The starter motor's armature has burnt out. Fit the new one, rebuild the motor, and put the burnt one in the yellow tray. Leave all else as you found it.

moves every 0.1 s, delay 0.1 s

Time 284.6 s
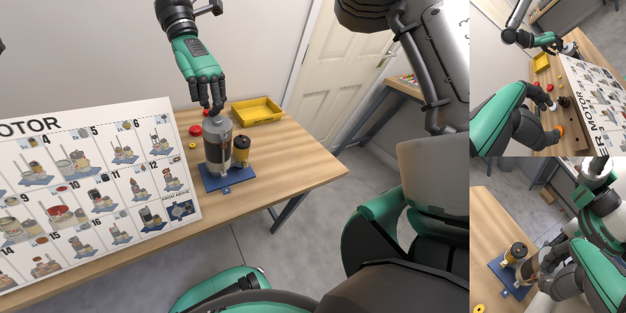C548 R493549333500600500564500423016t515531624i524562625m506562625r490540566l479539559e541492306 L414520307500600500416500446041t515481624i524425626m506425626r490460566l479461559e387520229

hold
Rm501500500
Rt500502500i500497500m501498500
R500500500500501500500t500504500i500495500m500496500e502503502
Rt500504500i500494500m500496500e503505504
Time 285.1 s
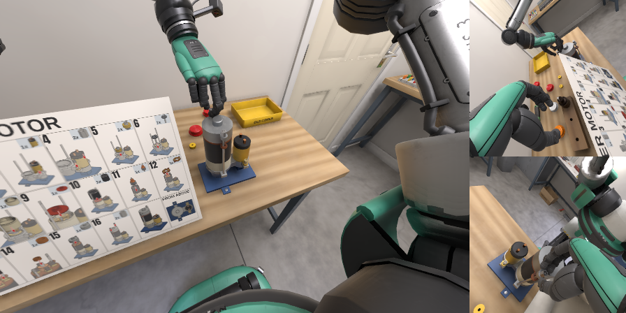C548 R493550333500600500564500423014t515532624i524561626m507561625r490540566l479539559e541492306 L414520307500600500416500446041t515481624i524425626m506425626r490460566l479461559e387520230

R501500500500501500500t500504500i500494500m500495500
R500499500500501500500t500504500i500494500m500496500
R500500500500502500500t500504500i500499499m499500500
R500500500500505500500t500501500i499497499m500499500e504504503
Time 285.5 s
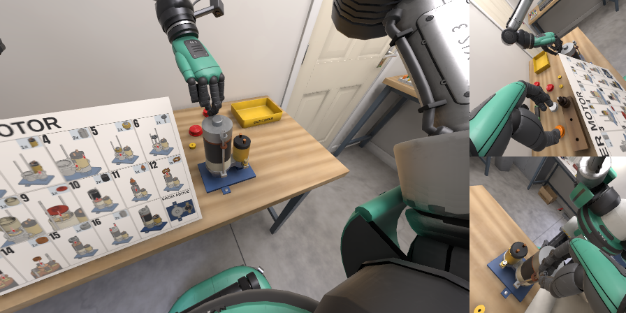C548 R493550333500600500562499422004t515537625i524555626m506557626r490540566l479539559e542493307 L414520307500600500416500446041t515481624i524425626m506425626r490460566l479461559e387520230

R500500500500519500500t501505498i499495498m500497498r500500499l500500499e513512510
R500500500500535500500r500500497l501500497e526520515
R501500500500549500500t500504498m500498499e538521515
R501500500500557500500t500504499r500500497l501500497e549520511
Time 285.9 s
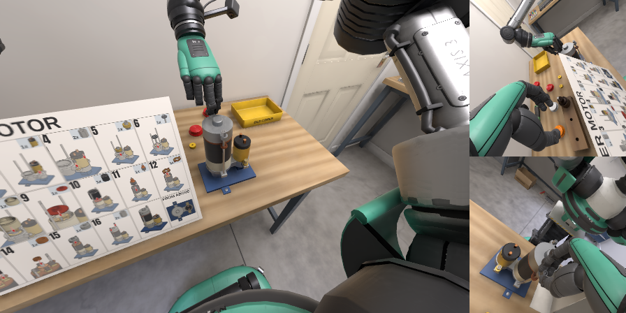C548 R493550333500600500531500405001t515538624i525554626m506555624r490540564l479539557e548498311 L414520307500600500416500446041t515481624i524425626m506425626r490460566l479461559e387520229

R501500500500560500500t501505499i498496499m500498500r500500497l500500498e557522507
R500500500500561500500t502506498m500497499r500500497l500500498e561525502
R500500500500561500500r500500497l500500498
R500500500500561501500m500498499r500500497l500501498
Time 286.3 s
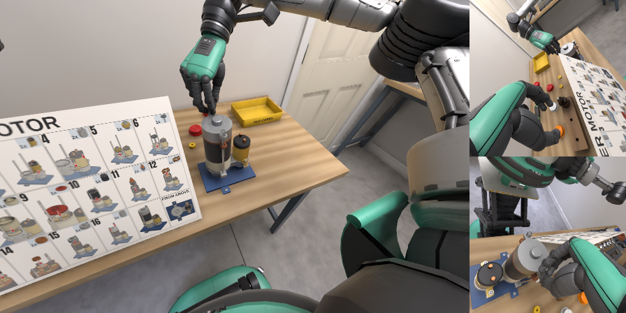C548 R493550333501600500438501421001t515538624i524554626m506555625r490540560l479540554e576508313 L414520307500600500416500446041t515481624i524425626m506425626r490460566l479461559e387520230

R500500500500561501500t502507498i499495498m500497499l500501498
R500500500500560501500r500501498e543491475
R500499500500556501500t502508498i499495498l500501498
R500499500500552501500t502509497i498495498m499496498
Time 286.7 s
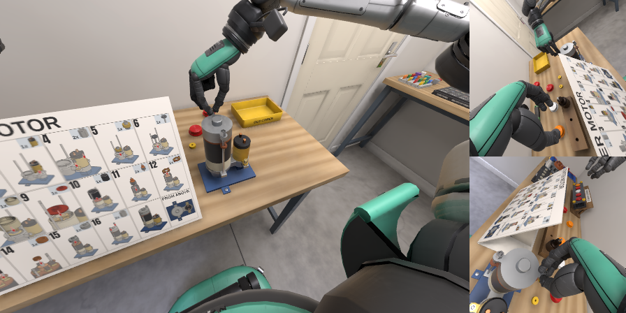C548 R494550333500600500400500496001t515539624i524553625m507555625r490541558l478541552e594505304 L414520307500600500416500446041t515481624i524425626m506425626r490460566l479461559e387520230

R500499500500548500500t502509497i498494498m499495498r499501499l500501499e510478481
R500499500500546500500t502510497e502478486
R500499500500546500500r500501499e496488496
R500499500500548500500e490497506
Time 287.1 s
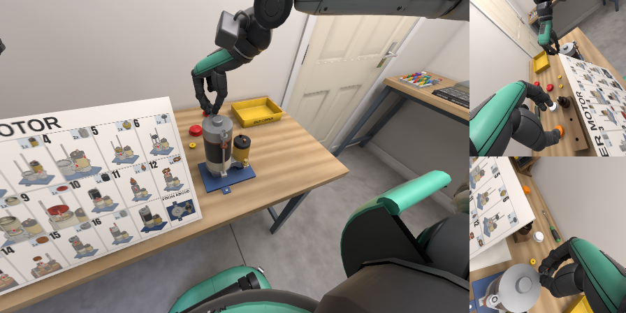C548 R494550332500600500420500560000t515539624i524553626m506555625r490542557l478542551e596498298 L414520307500600500416500446041t515481624i524425626m506425626r490460566l479461559e387520230

R500499500500551500500e477493511
R500499500500555500500i498492497r499501499
R499499500500559500500
R499499500500561500500e442469502
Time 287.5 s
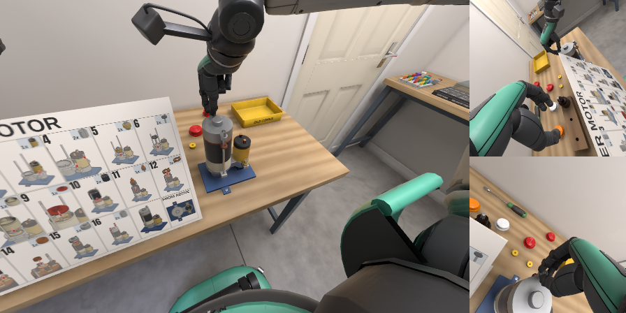C548 R494550332500600500486500599000t515539624i525553626m506554625r490543556l478542551e583492302 L414520307500600500416500446041t515481624i524425626m506425626r490460566l479461559e387520230

R500499501500561499500
R500499501500561499500e440483499
R500500501500561499500e443488496
R501500501500561500500t504511497i498494498
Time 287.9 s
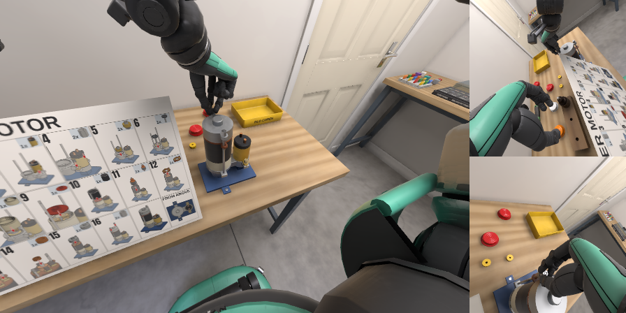C548 R493550332500600500560500580000t514539624i524552625m506554625r489543556l478542551e564484302 L414520307500600500416500446041t515481624i524425626m506425626r490460566l479461559e387520230

R501500501500561500500e457505502
R501500501499556500500
R501500501499545500500t503511496m500495498
R502500500499538500500e485509504
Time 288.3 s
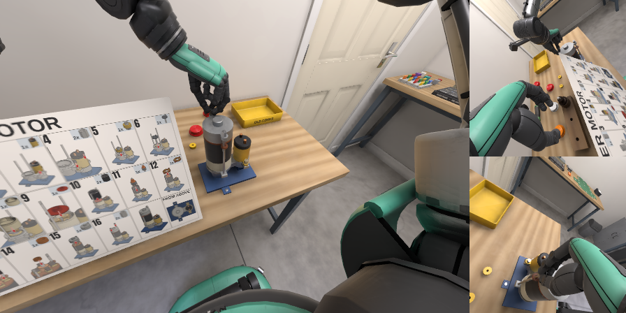C548 R493550333500600500600500503000t515540624i524549625m506556625r489543556l478542551e544487303 L414520307500600500416500446041t515481624i524425626m506425626r490460566l479461559e387520229

R502500499500533500500e484498494
R502500499500521500500e487493490
Rt504511497m500493497
hold
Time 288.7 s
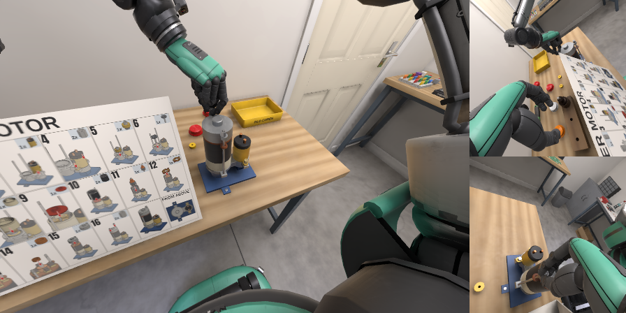C548 R493549333501600500596499472000t513539624i523548624m506556626r489543556l478542551e539485300 L414520307500600500416500446041t515481624i524425626m506425626r490460566l479461559e387520229

hold
Rt503508498m500494498
R501499498500497501500t501503499i500499500m500498499
R501499498500489501500t500499500i500501500m500501500
R501498498499479501500i500501500m500501500
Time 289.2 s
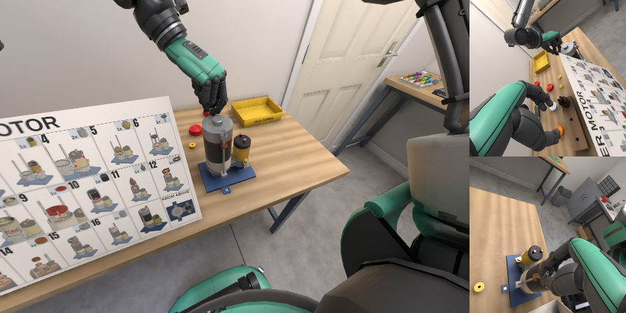C548 R493549333501600500597499475000t513539624i524548624m506557626r489543556l478542551e539485300 L414520307500600500416500446041t515481624i524425626m506425626r490460566l479461559e387520229

R502497498499463501500t500498500i500502500m500502500
R502497498500448501500t500498500i500503500m500502500e524484492
R501497498500441501500t501495500i501508500m500505500r500499501l500499501
R501498498500439500500t502494499i500512500m500504499r501497503e540488494
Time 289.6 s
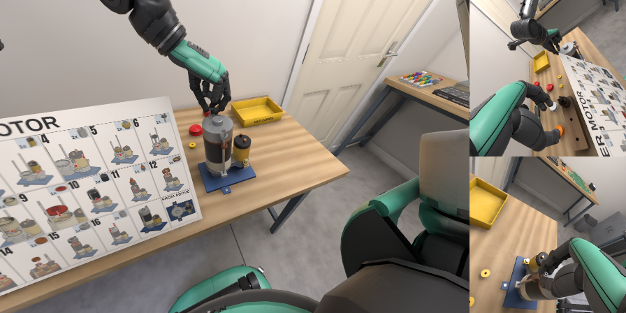C548 R493549333500600500595500532005t513535625i524552625m506560626r489543556l478542551e548480297 L414520307500600500416500446041t515481624i524425626m506425626r490460566l479461559e387520229

R501500498500438500500t502495500i500513500m500502499r500498506l501498505e551502504
R500500499500439501500t501499500i499506501l501499503e559517513
R500500499500440501500i500501501r500500503l501498504
R500500499500440501500i500498501r500500502l500499504
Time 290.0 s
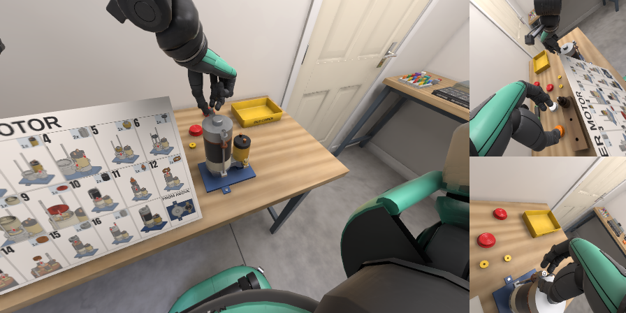C548 R493549333500600500535500594017t515531624i524564625m506563625r490540561l478540555e571484301 L414520307500600500416500446041t515481624i524425626m506425626r490460566l479461559e387520230

R500501498500440501500r500500502
R501502498500441501500i500499500r500500502l500501503
R501502499500444501500r500500502e544536498
R501502500500447501500r500500502l501500501
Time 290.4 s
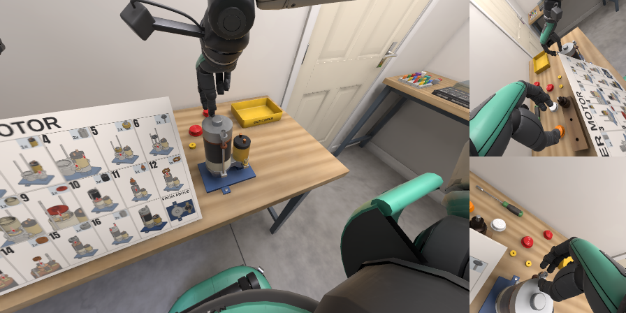C548 R493550332501600500452500588015t515532624i524562626m506563625r490540564l478539559e592499301 L414520307500600500416500446041t515481624i524425626m506425626r490460566l479461559e387520230

R500501500500463501500
R500500500500483502500r500500501
hold
hold
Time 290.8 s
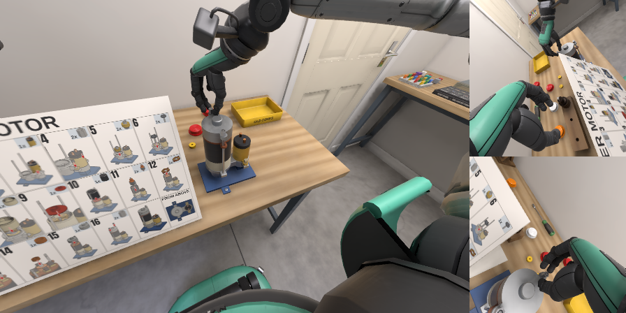C548 R493550331500600501419499559015t515532624i524562626m506563625r490540566l479539560e597504301 L414520307500600500416500446041t515481624i524425626m506425626r490460566l479461559e387520229

R500500500500501500500i500498500m500499500
Rt500504500i500494500m500495500
R500500501500502500500
Rt500504500i500494500m500495500
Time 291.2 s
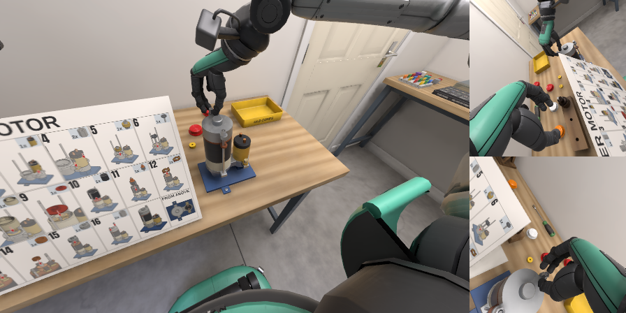C548 R493550332500600501420499559010t515533624i524558626m506560625r490540566l479539560e597504301 L414520307500600500416500446041t515481624i524425626m506425626r490460566l479461559e387520230

R500500500500502500500t500504500i500494500m500495500
R500500499499503500500t500504500i500494500m500497500
R500500499499509500500t500502499i499498499m500499499e497493499
R500500499500518500500t501506498i499497498m500496498r500500499l500500499
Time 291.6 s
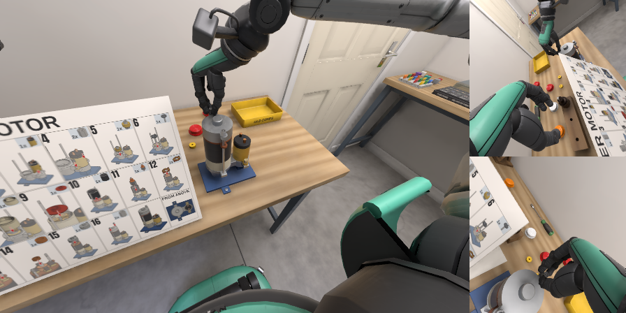C548 R493550332499600500422500563003t515536625i524552626m506557626r490540566l479539560e596503301 L414520307500600500416500446041t515481624i524425626m506425626r490460566l479461559e387520230

R499500499500534499500t501510496i498496497m500494497r500500497l500500497
R499500500500548499500t501507498i500501499l501500497e467468501
R499500501500556499500t501508497i500501499m499492496r500500497
R499500502500559499500t502509497r500500497l501501497e446466501
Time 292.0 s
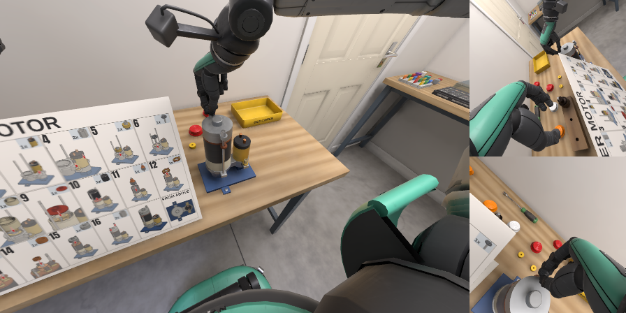C548 R493550332500600500466500594001t514538624i523549624m507558626r490540563l479539557e584492302 L414520307500600500416500446041t515481624i524425626m506425626r490460566l479461559e387520230

R499500502500560500500t503510496i500499499m499492496
R499500503500560499500r500500497l500500498e441481500
R500500503500560499500t501510497r500501497l500500498
R501500503500560499500i500501501l500500498
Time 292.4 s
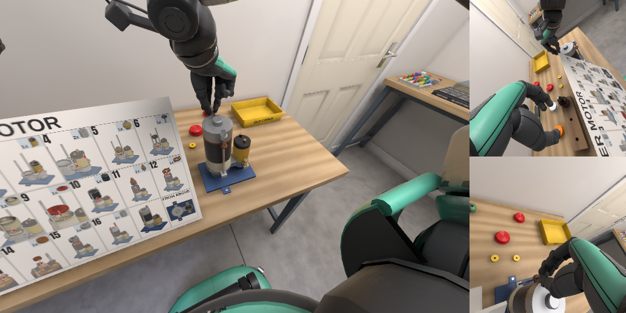C548 R493550333500600500550500586000t515538623i523548623m505557625r490540560l479540554e560484302 L414520307500600500416500446041t515481624i524425626m506425626r490460566l479461559e387520230

R501500503500560499500e455504502
R502500503499560499500r500501498l500501498e458501496
R502500503499559500500t505512496
R502500501500557500500e475507500
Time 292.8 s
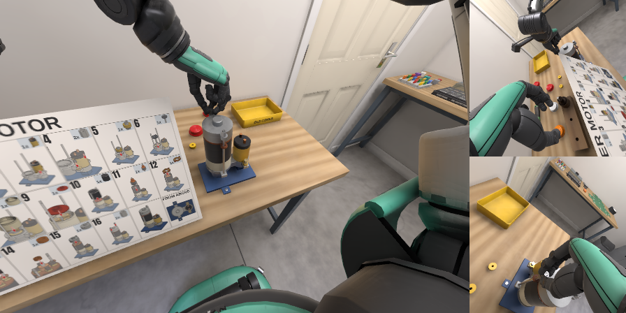C548 R493550334501600500599499517000t514538624i523549624m505556625r490541557l479540552e544486302 L414520307500600500416500446041t515481624i524425626m506425626r490460566l479461559e387520230

R501500501500539500500t502512496m500492497r499501499l500501499e483502497
R501500501500517500500
R501500501
hold
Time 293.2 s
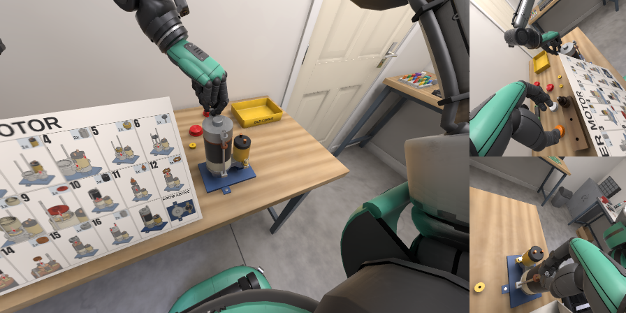C548 R493550334501600500596499472000t513538624i523550624m505556625r490542556l478542551e539487302 L414520307500600500416500446041t515481624i524425626m506425626r490460566l479461559e387520230

Rt503509497i500499500m500493497r500501500
R501500501500499501500t501504499m500497499
R501499501t500499500i500501500m500501500r500499500
R501495501499499501500t500499500r500499500
R501490501499498501500t500499500i500503500m500502500
